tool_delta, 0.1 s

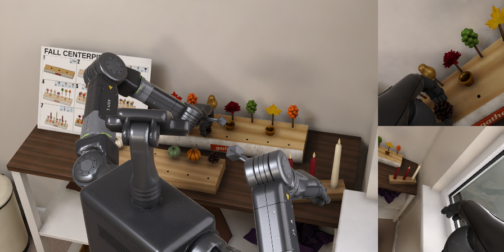R 162 987 908, 0 100 0, 72 0 69, 96, tips 15 -12 123, 21 106 124, 4 106 125, -13 107 122, -28 104 102. L -20 1361 1644, 6 97 24, -25 24 -94, 31, tips 15 -23 124, 24 -68 125, 6 -68 125, -10 -43 56, -22 -42 51. Base. Camera 1446, -4 63 77, 100 6 0

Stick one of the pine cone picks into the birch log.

R500500500t500500500i500500500r500500500 L500501501500500500485t501487498i499508498m500506498r500500500l500500500 B500500500
